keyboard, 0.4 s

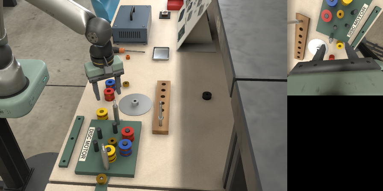R -141 617 767, 1 100 0, -92 1 -38, 60. Camera 782, -3 64 77, 100 4 0

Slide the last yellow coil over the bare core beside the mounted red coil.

> a33 f32 w39 e13
